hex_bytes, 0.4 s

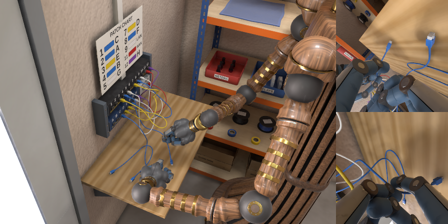R 53 1130 1065, -64 74 19, 9 31 -95, 0, tips 0 12 159, 10 0 178, 0 -25 111, -9 0 178. L 29 1156 904, 26 52 81, -16 86 -49, 0, tips 0 -33 116, 20 0 179, 0 8 148, -20 0 179. Base. Camera 1254, 3 66 75, 100 -5 0

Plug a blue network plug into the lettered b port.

7FC8107DC7DB7E28FAFFF8007FB810800800800800800800800800800800800800800800800FFF8008007F1800800800800800800800800800800800800
